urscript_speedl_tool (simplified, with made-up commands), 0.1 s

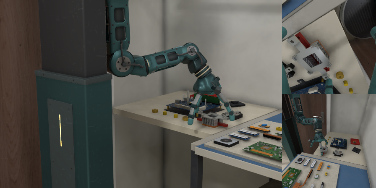R 235 456 1575, 0 100 0, -97 0 24, 148, tips 0 -92 148, 80 46 149, -80 46 148. Base. Camera 496, 0 23 97, 100 1 0

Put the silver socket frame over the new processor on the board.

speedl(in_tool([0.000, 0.000, 0.000, 0.00, 0.00, 0.00]), a=5)
rq_move(0)
set_thumb([0.000, 0.012, 0.011])
set_index([-0.021, -0.015, 0.012])
set_middle([0.016, -0.008, 0.012])
set_base([0.000, 0.000, 0.00])
